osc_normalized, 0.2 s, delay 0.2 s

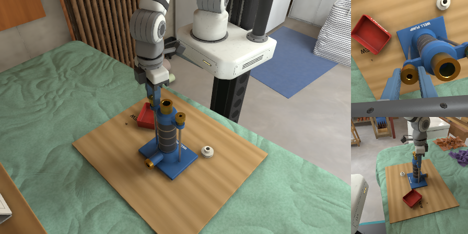R 508 234 1032, 0 0 -100, 9 100 0, 27. Camera 814 734 1538, -43 -56 -71, -79 61 0

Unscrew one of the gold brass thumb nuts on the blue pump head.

[-0.006, -0.001, 0.002, 0.000, 0.000, -0.569, 0.23]
